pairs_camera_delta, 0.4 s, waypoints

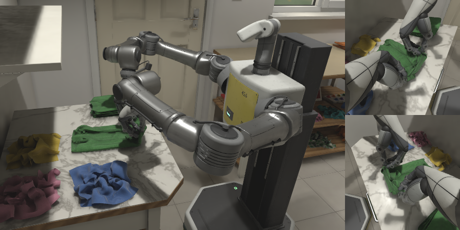R -150 -2 1199, 32 79 52, -58 60 -55, 0, tips 18 47 132, 24 62 134, 7 62 134, -12 59 132. L -118 54 1099, 29 74 60, 92 -6 -38, 0, tips 18 -46 132, 24 -61 134, 7 -62 135, -12 -58 131. Base. Camera 1457, 5 -87 -49

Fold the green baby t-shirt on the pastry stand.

R: position x=-9 y=-2 z=-4 rotation rx=+1.0 ry=+1.1 rz=-1.6 thumb thumb_x=+1 thumb_y=+12 thumb_z=-5 index index_x=-1 index_y=-7 index_z=-2 middle middle_x=+0 middle_y=-4 middle_z=-2 ring ring_x=+0 ring_y=+0 ring_z=+0 | L: position x=-10 y=-1 z=-3 rotation rx=+0.5 ry=+0.6 rz=-1.8 thumb thumb_x=+1 thumb_y=-13 thumb_z=-5 index index_x=-1 index_y=+9 index_z=-3 middle middle_x=+0 middle_y=+5 middle_z=-2 ring ring_x=+0 ring_y=+0 ring_z=+0 | base forward=+0 left=+0 turn_left=+0.0
